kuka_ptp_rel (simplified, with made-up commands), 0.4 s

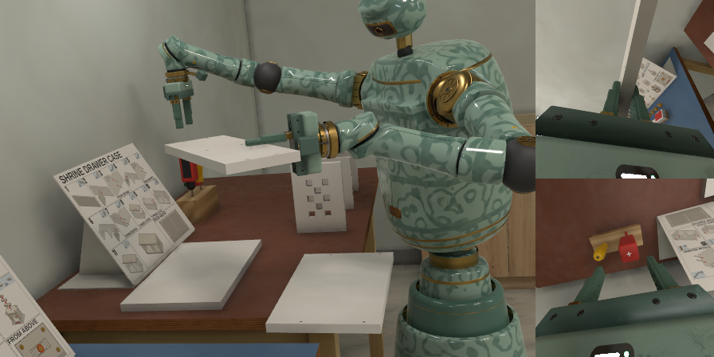R joints 114 43 -75 45 142 -150 -89, 595 -462 1095, -1 0 -100, 48 88 0, 72. L joints 45 72 -32 132 17 -55 -3, 580 312 1110, 100 -9 1, 1 1 -100, 17. Torso joints 255. Base. Camera 845 1428 1297, -24 -95 -21, -96 27 -11

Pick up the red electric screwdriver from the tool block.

R: PTP_REL {A1 -4.75, A2 1.73, A3 2.36, A4 4.97, A5 -4.90, A6 5.04, A7 -1.71}
L: PTP_REL {A1 -0.10, A2 0.13, A3 0.07, A4 0.07, A5 -0.06, A6 0.04, A7 0.12}
L: GRIP(0.0)
